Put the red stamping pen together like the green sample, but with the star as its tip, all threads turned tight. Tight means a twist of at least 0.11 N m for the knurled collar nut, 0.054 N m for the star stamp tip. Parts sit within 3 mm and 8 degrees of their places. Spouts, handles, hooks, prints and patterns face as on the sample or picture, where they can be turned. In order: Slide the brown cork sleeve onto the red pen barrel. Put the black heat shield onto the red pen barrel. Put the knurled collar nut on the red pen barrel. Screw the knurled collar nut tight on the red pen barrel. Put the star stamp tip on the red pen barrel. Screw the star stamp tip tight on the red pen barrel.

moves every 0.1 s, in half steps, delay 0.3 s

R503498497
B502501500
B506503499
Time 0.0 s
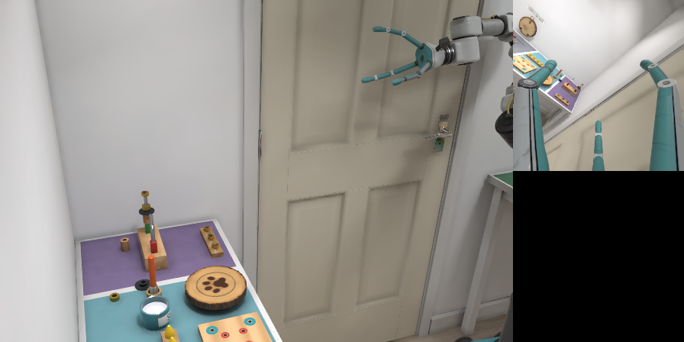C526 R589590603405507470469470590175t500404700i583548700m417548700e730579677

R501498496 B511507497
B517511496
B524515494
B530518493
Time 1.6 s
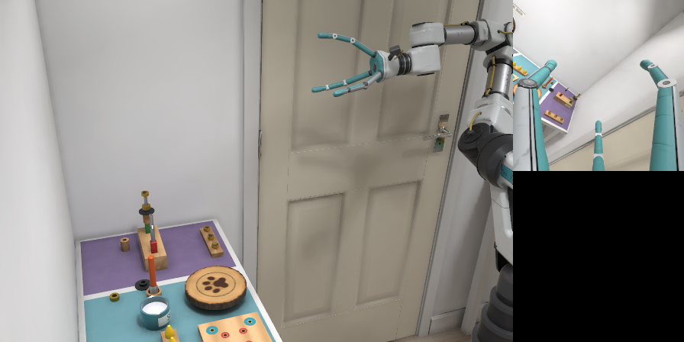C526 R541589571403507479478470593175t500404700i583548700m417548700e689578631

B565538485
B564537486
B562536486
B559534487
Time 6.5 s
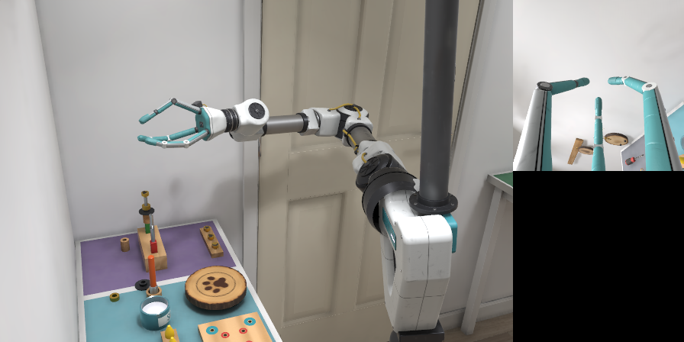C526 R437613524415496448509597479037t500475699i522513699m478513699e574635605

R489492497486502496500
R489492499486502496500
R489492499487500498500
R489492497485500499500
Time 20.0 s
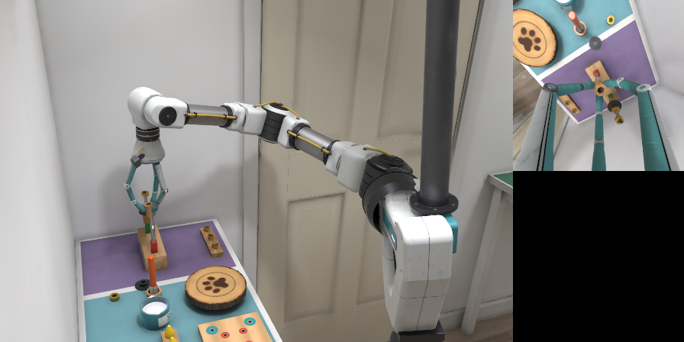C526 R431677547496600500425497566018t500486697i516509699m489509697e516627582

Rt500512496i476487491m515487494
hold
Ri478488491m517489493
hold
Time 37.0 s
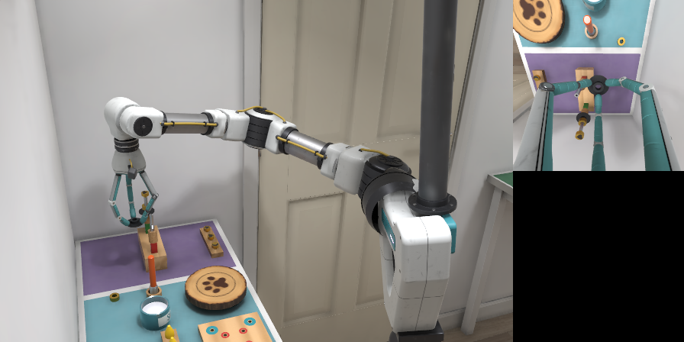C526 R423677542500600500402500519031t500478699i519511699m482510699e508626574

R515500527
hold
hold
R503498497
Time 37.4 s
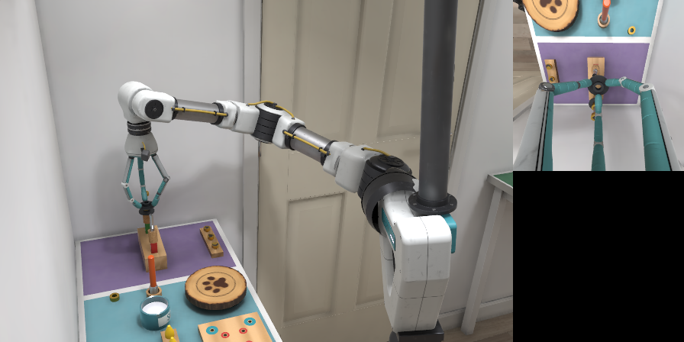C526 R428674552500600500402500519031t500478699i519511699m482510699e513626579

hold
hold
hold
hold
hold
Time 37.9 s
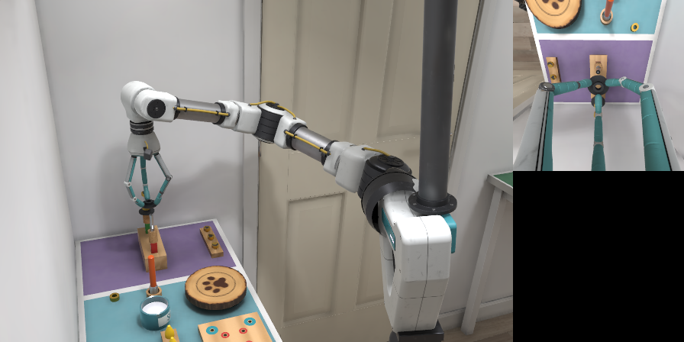C526 R429674553500600500402500519031t500478699i519511699m482510699e514626580

hold
R503498497
R504500492
R505502490
R506504487
R506504487
R508504487
R508502487
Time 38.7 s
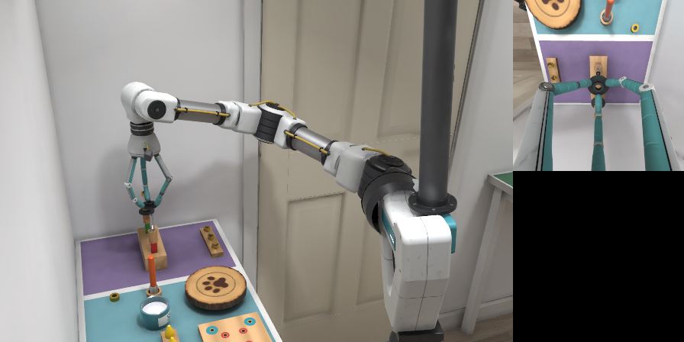C526 R429675552500600500402500519031t500478699i519511699m482510699e514626580

R506502487
R506502486499502503500
R506502486
R506502487
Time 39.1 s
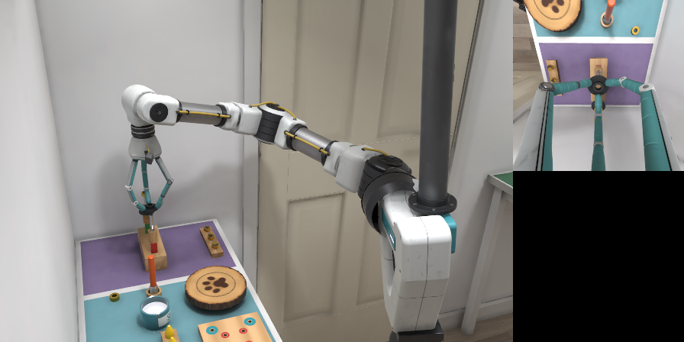C526 R430676550500600500402500519031t500478699i519511699m482510699e514627580

R506502487500500500500
R505504488
R505508490e500500500
R505510494
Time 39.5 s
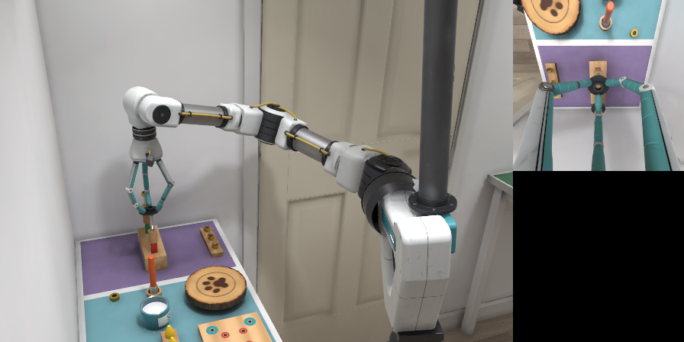C526 R431677548499600500402499520031t500478699i519511699m482510699e514627581

R504510499
R502510499
R502512499
R503512497501500502500
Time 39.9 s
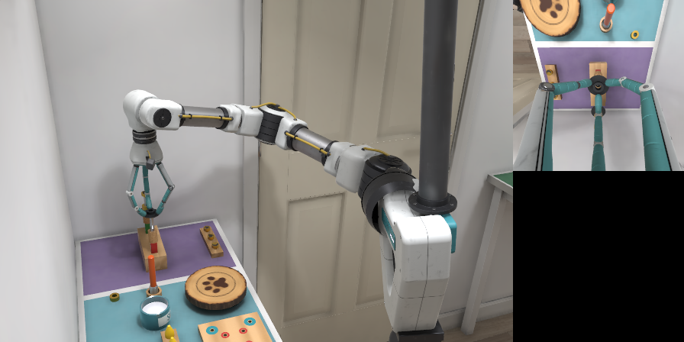C526 R431679547500600500402500519031t500478699i519511699m482510699e515627581

R505512496501500504500
R505512496502500506500
R505512496504500505500
R505512496504500505500
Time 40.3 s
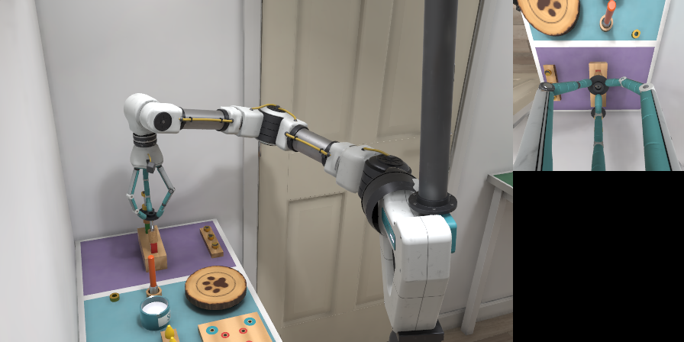C526 R431681547499600500402499520031t500478699i519511699m482510699e515629582

R505512496504500505500
R505512496502500506500
R505512496502500508500
R505510496
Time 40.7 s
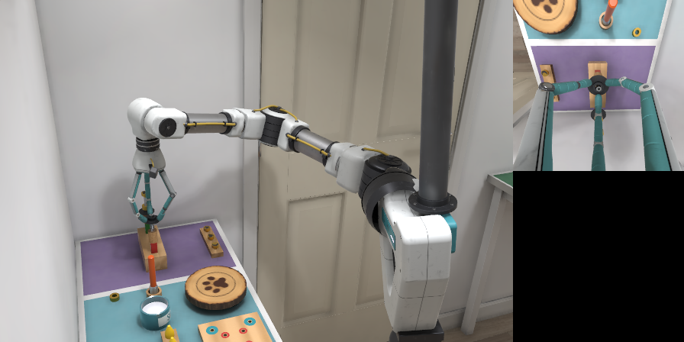C526 R431684547496600502402496519031t500478699i519511699m482510699e517630583

R505512496504500505500
R505512496
R503512497
R504510499
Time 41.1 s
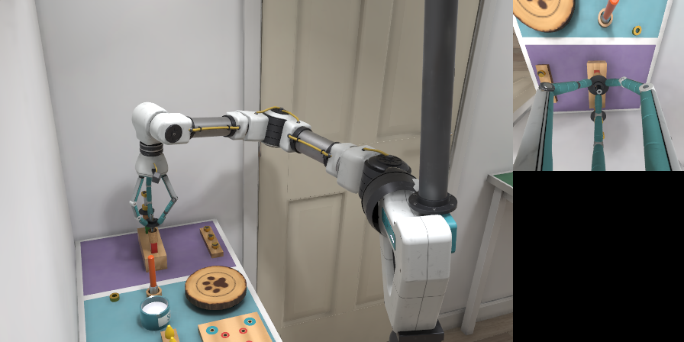C526 R431686547492600503402492519031t500478699i519511699m482510699e518631584

R503510497
R501512497
R499512498497500497500
R498512501496500493500
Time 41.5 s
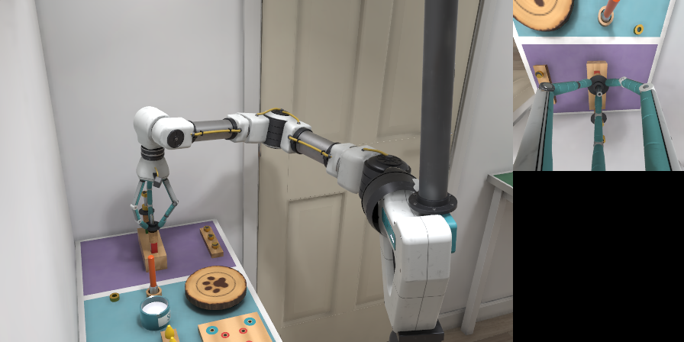C526 R432689547492600504402491519031t500478699i519511699m482510699e519632585

R494512502494500487500
R494510502494500487500
hold
hold
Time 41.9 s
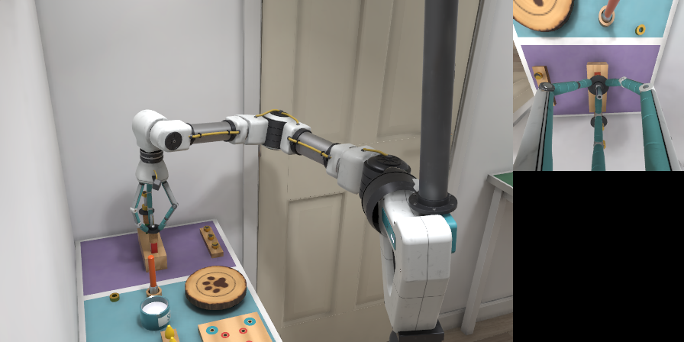C526 R431691547495600502402495520031t500478699i519511699m482510699e518633584

hold
hold
R501500497500496500500t500516495i480488493m520489493
R501498497500494500500t500508497i489493496m511494496
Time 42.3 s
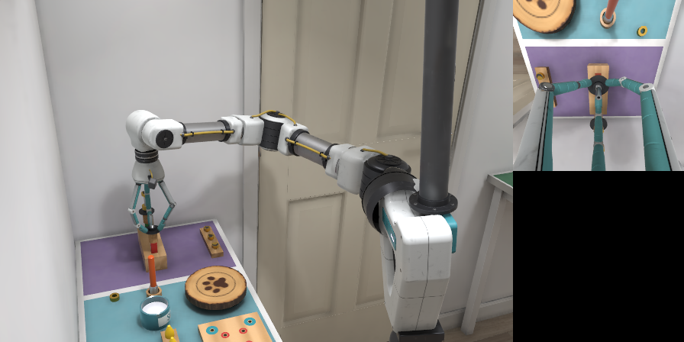C526 R431691547499600500402499519031t500478699i519511699m482510699e516633582

R501496497t500498500i500500499m499501499
R501490497t500493501i506503500m493504500
R504474499501494504500t500492501i507504500m492505500
R503456495501488508500m493504501
R500436481502472514500t500498500e511478507
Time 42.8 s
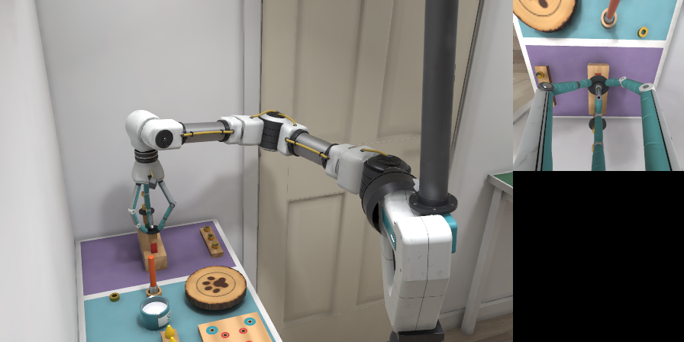C526 R431691547499600500401499517031t500477699i519511699m482511698e516633582

R494432460504456520500e508476504
R483468432507440527500t500501500
R473518410510428532500
R470564398515422535500i500499500
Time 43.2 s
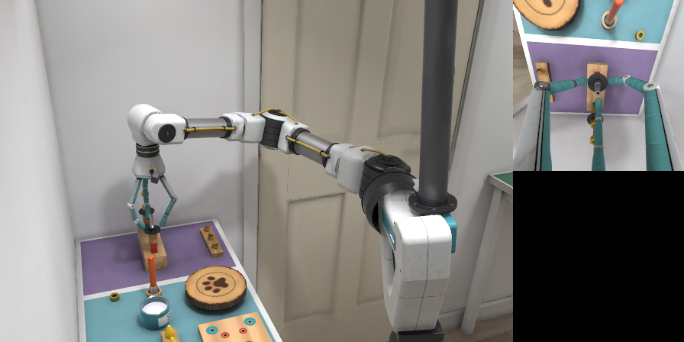C526 R430684546494600500400494507047t500470700i526515699m474515699e517630583

R469582396520420536500t500503500i498499500m502499500
R471588396524424534500t500504500i496498500m504498500
R472586400523428533500t500504500e485546486
R475580407521440527500i498499500e481540481
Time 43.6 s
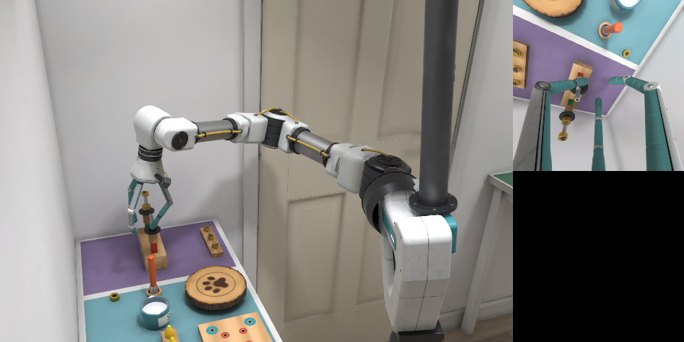C526 R424688532476597501409478466047t500471700i526515699m474515699e516634583

R476568419517454522500t500508498i492495498m509495498
R483550440511474515500t500502500i498499500m502498500
R489534457t500498501i500500501m499500501
R493518477501496504500t500495501m496502501
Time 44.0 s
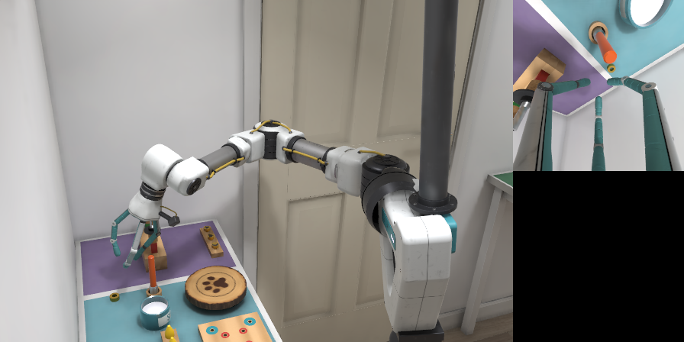C526 R418702516459591501434471431038t500475699i522513699m478513699e512641579

hold
R501500496
Ri501500500
hold
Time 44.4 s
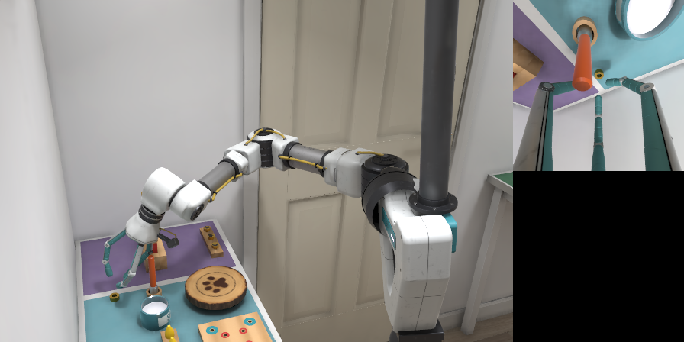C526 R415707509455589500442471424036t500475700i521512700m479512700e510644576

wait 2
R496504499501500489500
R489510499501500477500
R480516498501500464500
R478518497500500454500
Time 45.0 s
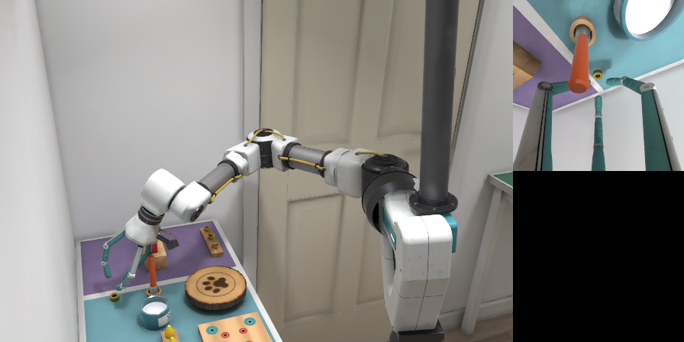C526 R415708509456590500441471424037t500475699i522512700m479512699e510644576

R478520497501500449500
R480522496501500449500
R486524494501500458500
R490522495500500468500
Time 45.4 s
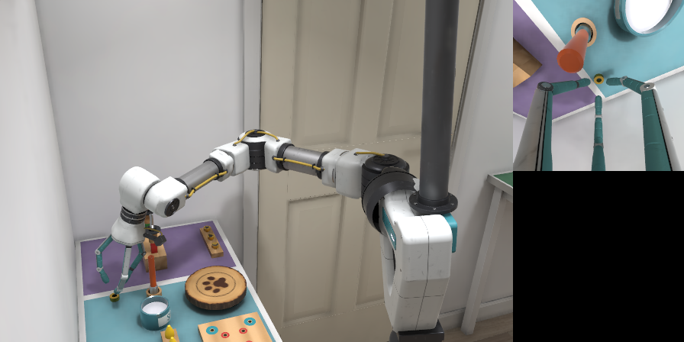C526 R413712509478598500436486424037t500475699i522512700m479512699e501642566

R495522497
R497522499t500502500i497499500m502499500
R502522499t500508500i492496500m507496500e496508493
R502520499t500505500i495497500m504498500
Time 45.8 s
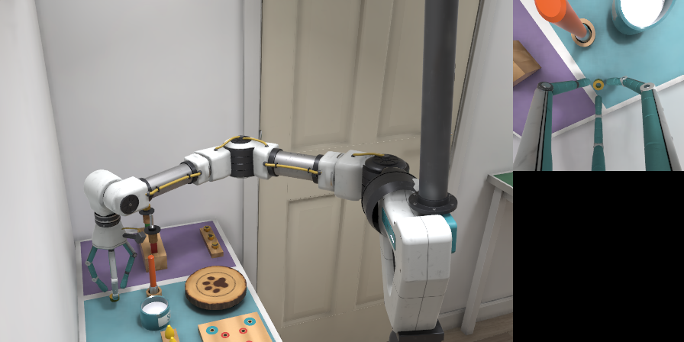C526 R412717509500600500435500424037t500475699i522512700m479512699e493642554

Rt500505500i495497500m504498500
R502504499t500505500i495497500m504498500
hold
Rt500501500i499500500m500499500
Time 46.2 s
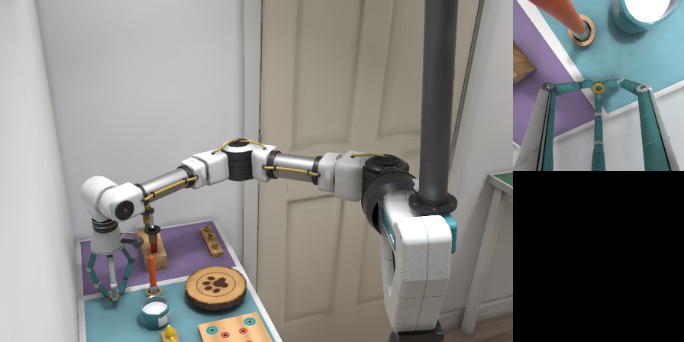C526 R412721509500600500435500424025t500481699i516509700m484510699e493643553

Rt500505498i492495497m508495497
Rt500511495i484491493m516491493
Rt500517494i478487491m522488491
Ri479488491
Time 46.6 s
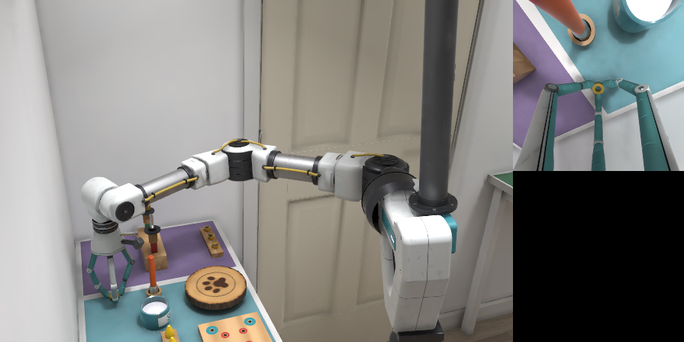C526 R412721509500600500435500424021t500483700i514508700m484509700e493643553

Rt500514495
hold
hold
R504478499500486500500
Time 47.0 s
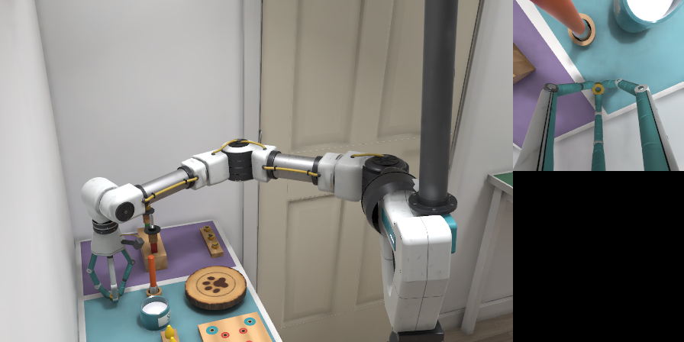C526 R412721509500600500435500424018t500485698i512507699m485509699e493643553

R506456505500470500500
R511430515500446500500
R520414529500426500500
R525412540502412499500e520460536
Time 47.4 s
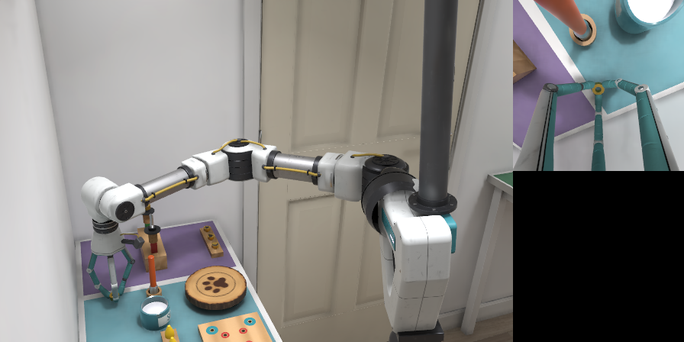C526 R412718509500600500440500420018t500485698i512507699m485509699e493642554

R529414545500404500500i479490492e520460538
R530420547500400500500e525464540
R530424547500398500500e527470540
R529426545502398499500e525472534
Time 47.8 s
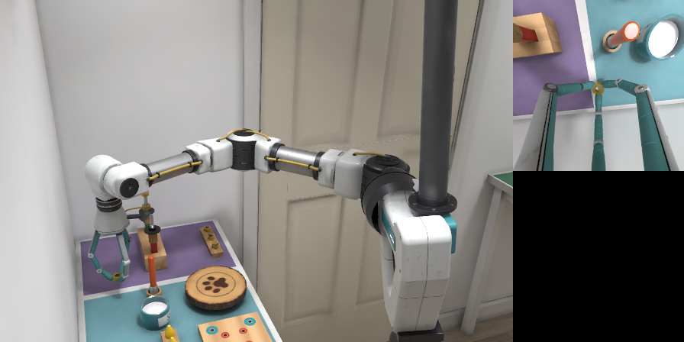C526 R415705515500600500482500402018t500485698i512507699m485509699e496635560

R529426545502400499500e527474533
R529426545502400499500e527474531
R532426549499400498500e526474529
R535424556499398498500
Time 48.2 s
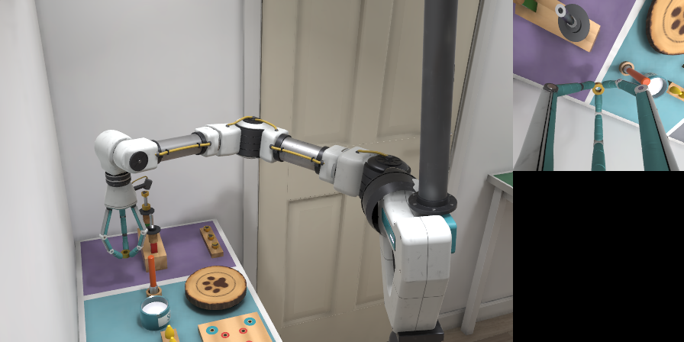C526 R420692523499600500540500408018t500485698i512508699m485509699e501630567

R538428561499400498500
R542438566502412499500
R542454566502428499500
R537472556500452500500
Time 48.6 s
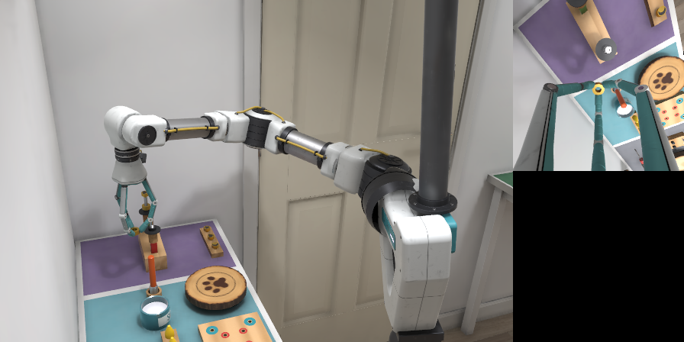C526 R425680533500600500584500446018t500486698i512508699m485509699e507626573

R528484541
hold
R507496508
R504498499502500499500
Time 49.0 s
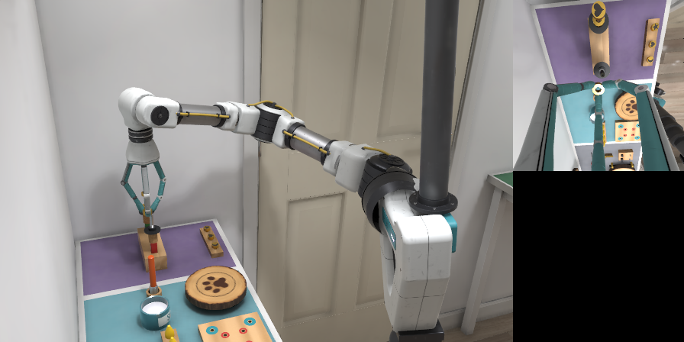C526 R431674543500600500597500476018t500486698i512508699m485509699e513625579

hold
Rt500513496i479490491m522488491
hold
R501496497
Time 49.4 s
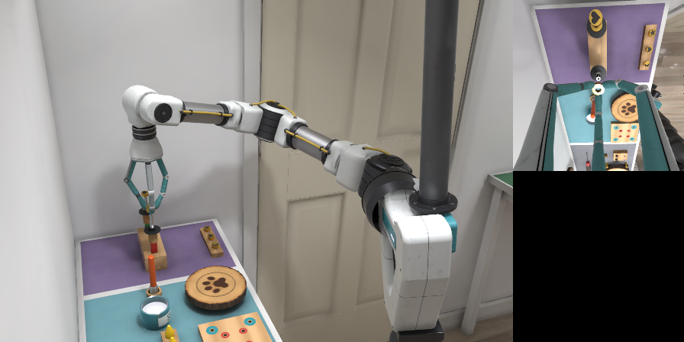C526 R432675544500600500597500477018t500486698i512508699m485509699e514625580

hold
hold
R502498499
R503500501
R501504504
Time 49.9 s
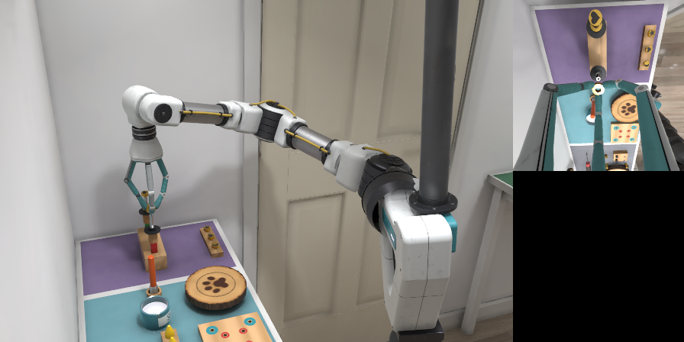C526 R432674544500600500597500477018t500485698i512508699m485509699e514625580

R500506506
R500506506
R500506506499500503500
R500506506
R501506508
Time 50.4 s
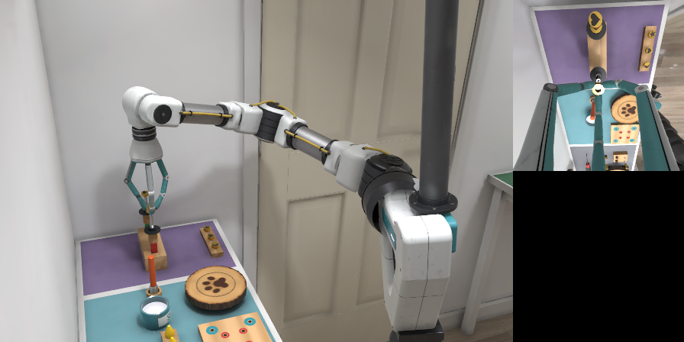C526 R432676545500600500597500477018t500485698i512508699m485509699e514626580

R500506506
R499506504
R501508502
R502510499
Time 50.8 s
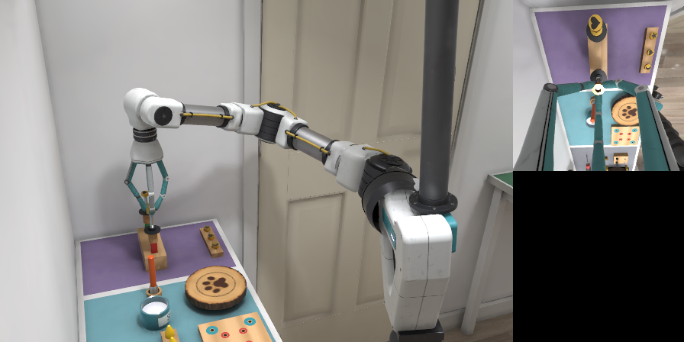C526 R431677547499600500597501477018t500485698i512508699m485509699e515627581

R504512499
R503512497t499512496i478491491
R501512497
R501512497e501502502
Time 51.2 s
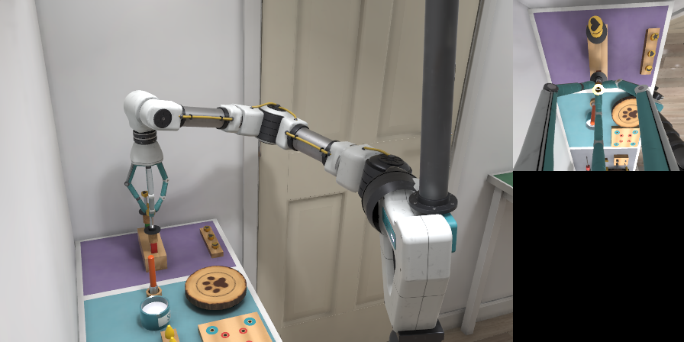C526 R431679547499600500597501477018t500485698i512508699m485509699e515628581

R501512497
R503510497
R503508497i479490491m523489490
R503510497
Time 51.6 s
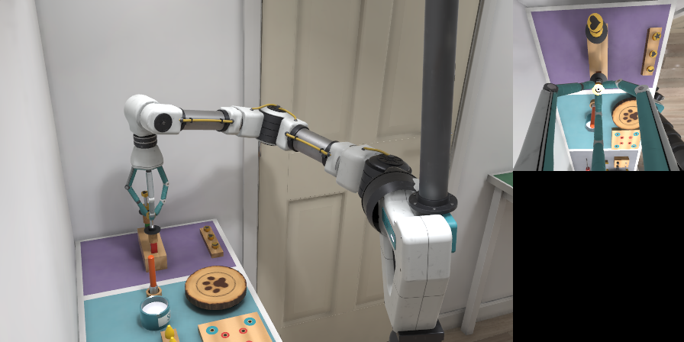C526 R431682547499600500597500477018t500485698i512508699m485508699e515628582

R501512497
R501512497
R501512497
R503512497
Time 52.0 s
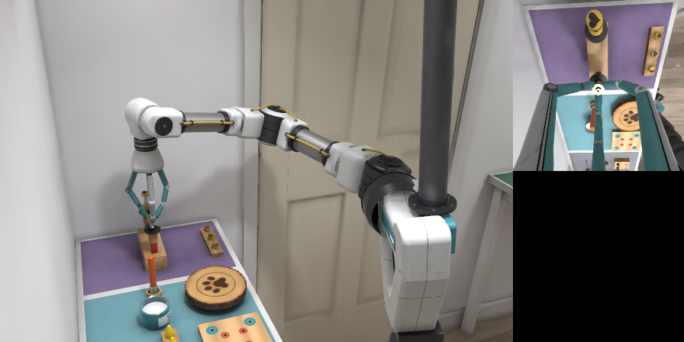C526 R431684547499600500597501477018t500485698i512508699m485509699e515629582

R504512499
R504512499
R502510499t499512497m523489490
R501506497
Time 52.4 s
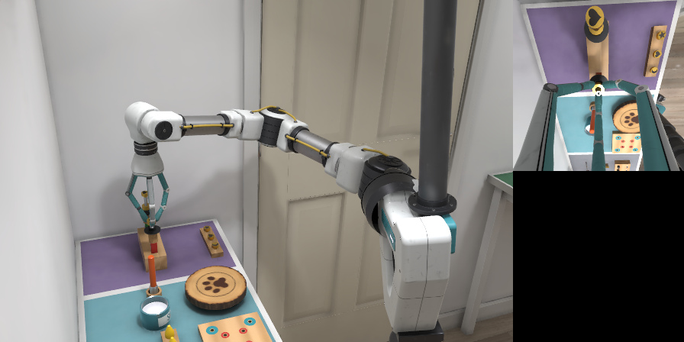C526 R431687547499600500597501477018t500485698i512508699m485509699e516630582

hold
R501498497
hold
hold
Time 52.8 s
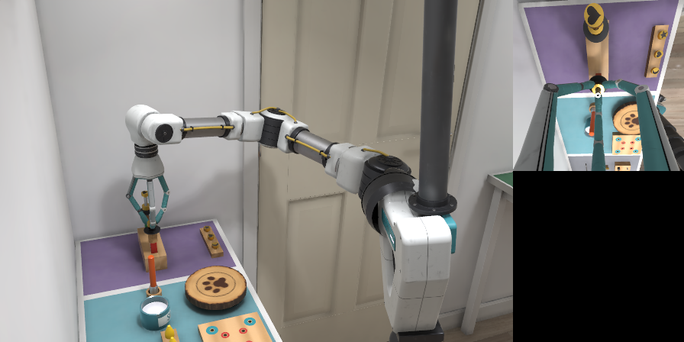C526 R431688547499600500597501477018t500485699i512508699m485509699e516631582

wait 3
R503498497500544500500
R505498496500590500500t499514495i477489490m527487488
R505498496500626500500t499515495i476489490m527486488
R503498497500636500500t499515495m527486488e500498500
R503498497500638500500t499515495m526486489
R503498497500640500500
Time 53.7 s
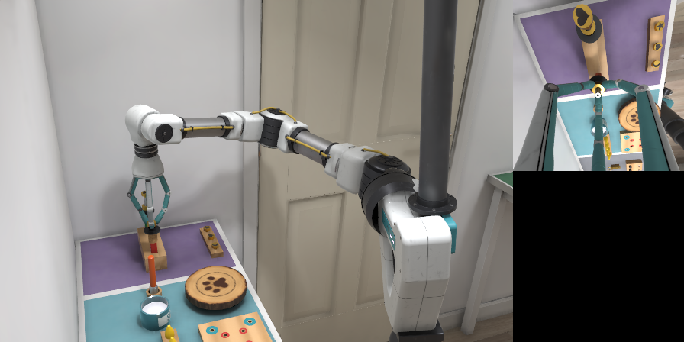C526 R431688547499600500586501449018t500485699i512507699m486509699e516631582

R503498497500640500500e497500499
R503498497500640500500
R503498497500640500500e497494497
R503498497500640500500
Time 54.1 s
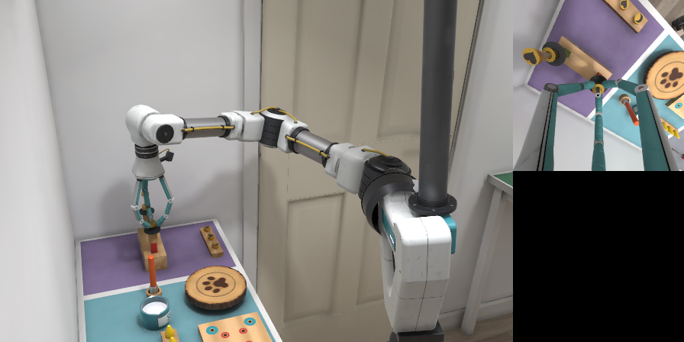C526 R431688547499600500524501403017t500485699i512507699m486509699e516631582

R501498497500640500500
R501498497500638500500
R501498497500638500500e497496497
R501498497500640500500
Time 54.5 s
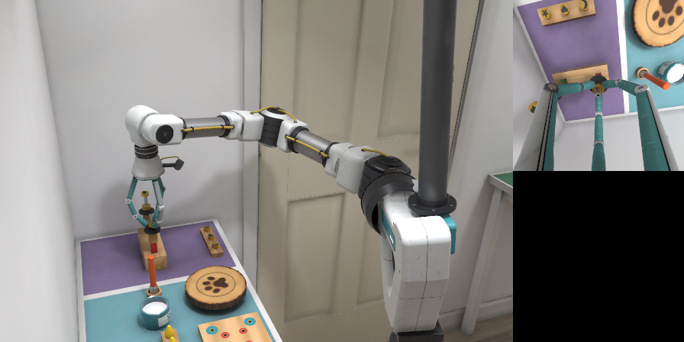C526 R432688547500600501446501416017t500485699i512507699m486509699e516630582

R501498497500640500500t499514495i476491490m525485489
R501498496500640500500
R501498497500640500500e497498499
R501498497500640500500
